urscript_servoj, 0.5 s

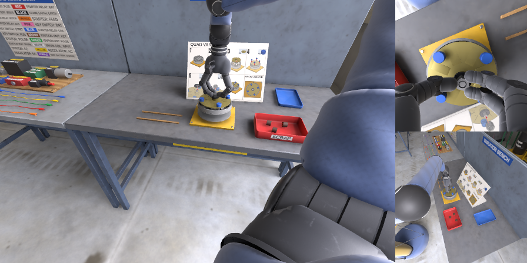R joints -10 126 5 113 -68 29 112, 582 -607 114, 1 0 -100, 98 20 1, 11, tips 0 -18 158, 15 15 161, -15 17 161. Torso joints 537. Base. Head -43 39. Camera 116 -65 484, 57 -53 -63, -68 -73 0
servoj([-0.1669, 2.1937, 0.0810, 1.9739, -1.1909, 0.5001, 1.9580])
rq_move(237)
set_thumb([0.000, -0.018, 0.158])
set_index([0.015, 0.015, 0.161])
set_middle([-0.015, 0.017, 0.161])
set_torso([0.537])
set_base([0.000, 0.000, 0.0000])
set_head([-0.7481, 0.6775])

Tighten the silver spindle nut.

servoj([-0.1707, 2.1820, 0.0934, 1.9705, -1.2077, 0.4944, 2.1249])
rq_move(255)
set_thumb([0.000, -0.004, 0.151])
set_index([0.015, 0.004, 0.155])
set_middle([-0.015, 0.002, 0.153])
